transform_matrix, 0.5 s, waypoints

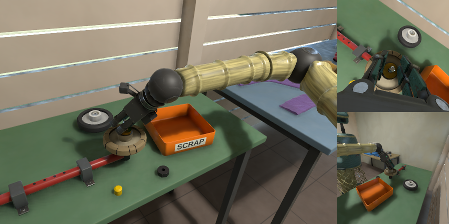R 797 -201 155, 62 2 -78, 3 -100 0, 35. Camera 347 275 628, 43 -72 -54, -82 -56 9
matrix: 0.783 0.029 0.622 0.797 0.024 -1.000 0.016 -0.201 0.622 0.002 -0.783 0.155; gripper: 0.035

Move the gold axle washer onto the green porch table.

matrix: 0.788 0.029 0.615 0.797 0.021 -1.000 0.021 -0.200 0.616 -0.004 -0.788 0.163; gripper: 0.025
